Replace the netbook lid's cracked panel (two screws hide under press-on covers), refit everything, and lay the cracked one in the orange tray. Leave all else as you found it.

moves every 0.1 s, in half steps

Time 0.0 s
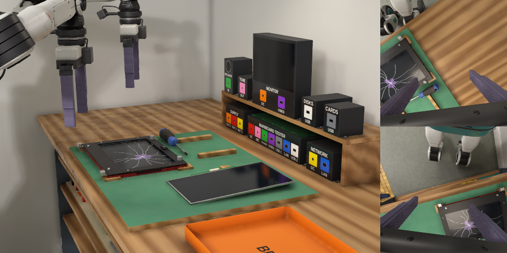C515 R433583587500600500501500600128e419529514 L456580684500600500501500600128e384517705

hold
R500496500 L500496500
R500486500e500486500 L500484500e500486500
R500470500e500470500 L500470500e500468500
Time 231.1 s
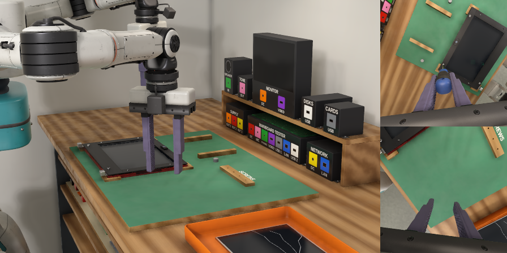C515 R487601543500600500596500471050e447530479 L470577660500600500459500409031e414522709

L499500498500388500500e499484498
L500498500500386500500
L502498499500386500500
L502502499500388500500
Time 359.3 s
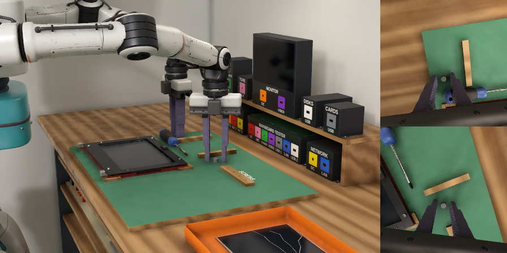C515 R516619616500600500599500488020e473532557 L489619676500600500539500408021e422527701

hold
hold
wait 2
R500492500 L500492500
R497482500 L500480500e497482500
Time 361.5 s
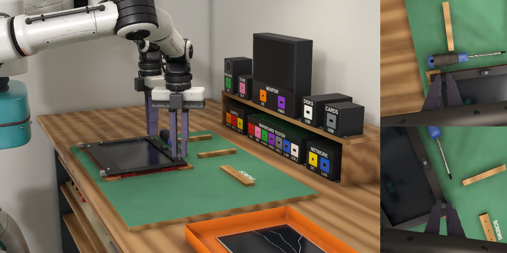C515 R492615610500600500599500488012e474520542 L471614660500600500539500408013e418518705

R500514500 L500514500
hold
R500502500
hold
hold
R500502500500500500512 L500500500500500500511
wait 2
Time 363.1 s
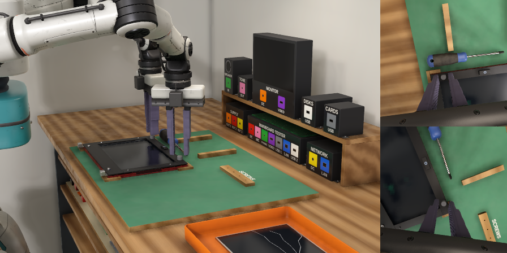C515 R492613610500600500599500488024e474519542 L471612660500600500539500408024e417517705

hold
R500500500
hold
R500502500 L500504500
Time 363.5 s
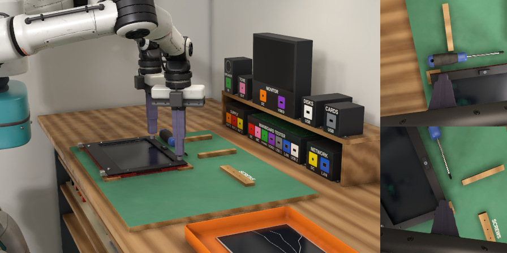C515 R492613610500600500599500488000e474519542 L471612660500600500539500408000e417517705

R500506500 L500508500
R500510500 L500508500
R500510500 L500508500
L500506500
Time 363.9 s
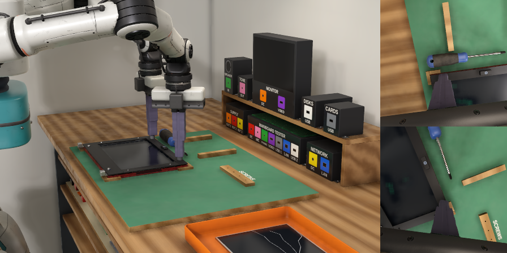C515 R493614610500600500599500488000e474520542 L471614660500600500539500408000e418518705

hold
R500506500
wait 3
L498508501
L497514500
L496522501500500500500
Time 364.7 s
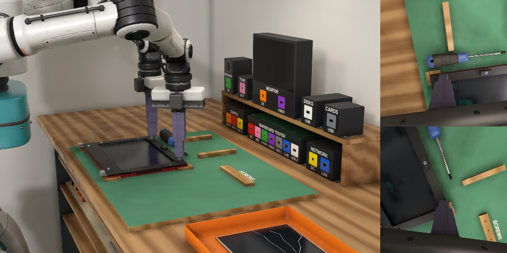C515 R493614610500600500599500488000e474520542 L471614660500600500539500408000e418518705

L494528502
L491532502
L490538504
hold
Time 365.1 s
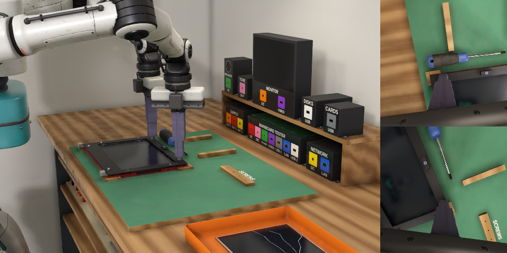C515 R492614610500600501599500488000e474520542 L471614660502600500539499408000e417519705

hold
R500512500 L491526502e505506496
R500518497 L496512501e503498495
R499524496 L497500500
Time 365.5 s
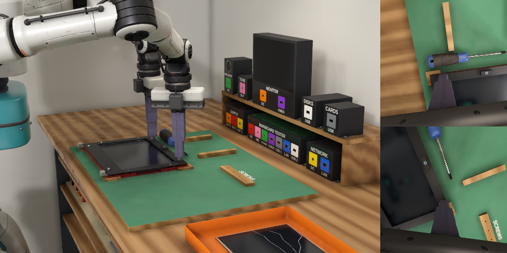C515 R493614610500600501599500488000e474520542 L471614660501600500539500408000e417518705

R496530493 L502484499500500503540
R495534491 L504456499500500500540
R495540491 L503440500500500500540
R494542490 L503462500501500502540
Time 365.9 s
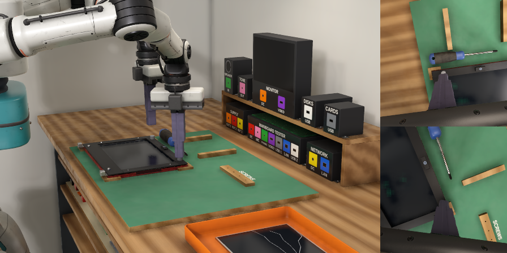C515 R492614610502600502599499488000e474520541 L471605660501600500539500408004e416514705

L504490502500500503540
L504502502498500501535
L503502500
hold
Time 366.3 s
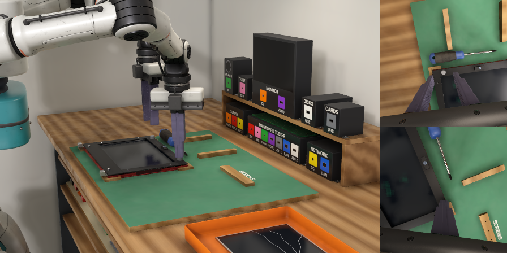C515 R492614610502600502599499488000e474520541 L471604660500600500539500408049e415513705

hold
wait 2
L507504502
L508504501
L506504500
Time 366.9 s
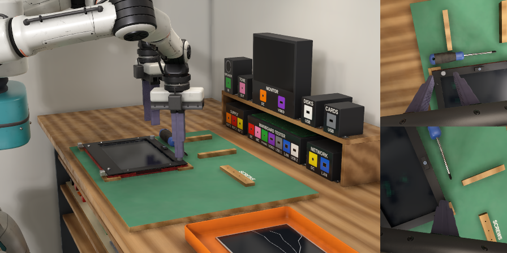C515 R492614610502600502599499488000e474520541 L471605660500600500539500408049e416514705

hold
hold
R496528493
R498516494
R499502498
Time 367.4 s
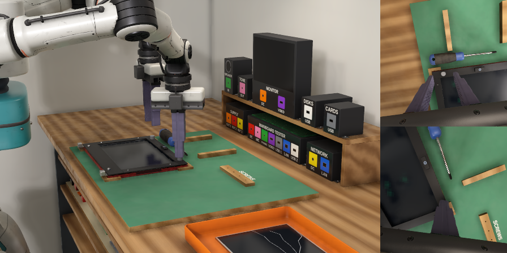C515 R492614610500600501599500488000e474520541 L472605660500600500539500408049e416514705

R500486500498500501540
R500460500498500501540
R501440502500500500540e493464495
R501458502500500500540
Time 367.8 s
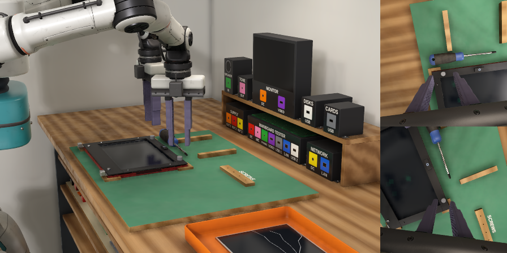C515 R493605610500600500599500488041e473516541 L472605660500600500539500408049e416513705

R500488500500500500520
hold
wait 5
R500502500
hold
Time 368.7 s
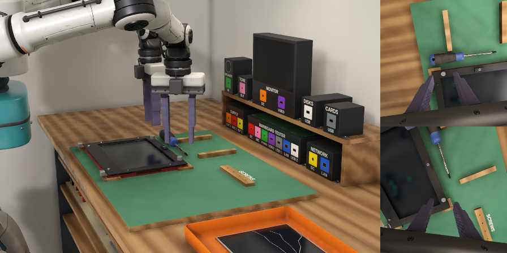C515 R493605610500600500599500488050e473515541 L472605660500600500539500408049e416513705

hold
hold
R490478464500500500510 L466478519500500500510
R480456425 L431456536
R475446410 L419446541
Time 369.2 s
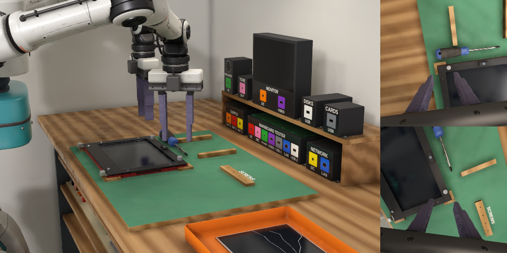C515 R490600602500600501599500488050e472511532 L464600665500600500539500408059e409510711

R476448412 L419448541
R479448412 L421448543
R479452418 L424452540e417486536
R485470449 L452470524
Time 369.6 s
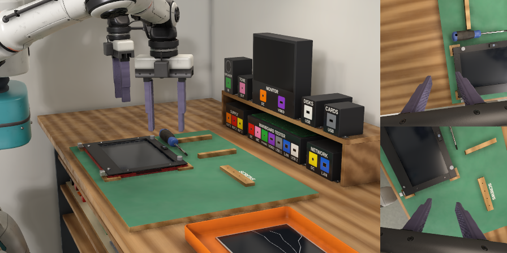C515 R485589583501600501599499488060e465507511 L447589674501600500539499408059e389507721

R494492481
L500502503
hold
hold
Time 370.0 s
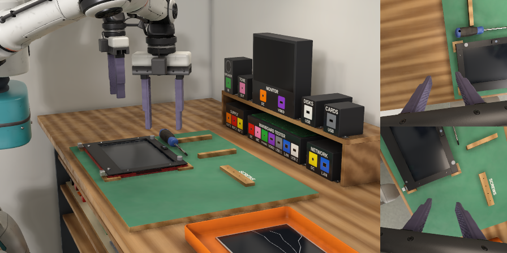C515 R485588581500600500599500488060e464506509 L445588675500600500539500408059e387506722

hold
R501500502 L500500500
L497498500
hold
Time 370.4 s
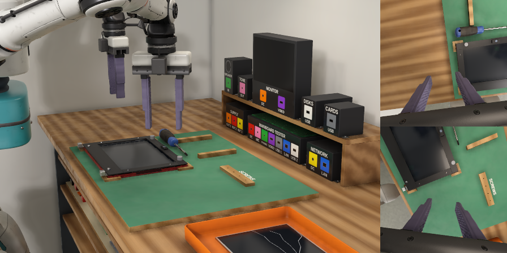C515 R485588581500600500599500488060e464506510 L445587675500600500539500408059e387506722

hold
hold
hold
hold
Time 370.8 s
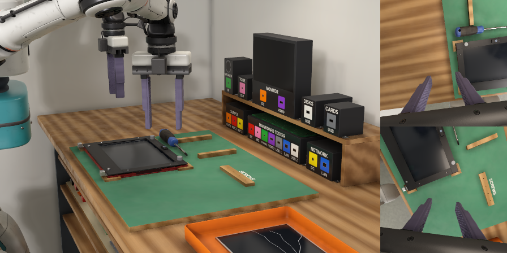C515 R485588581500600500599500488060e464506510 L445587675500600500539500408059e387506722

hold
hold
hold
hold
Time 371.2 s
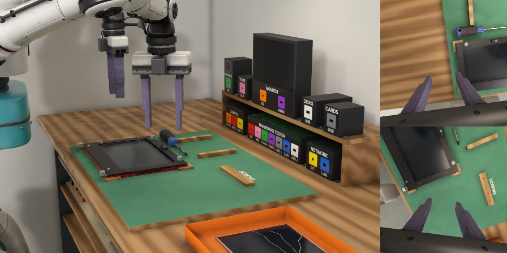C515 R485588581500600500599500488060e464506510 L445587675500600500539500408059e387506722

done
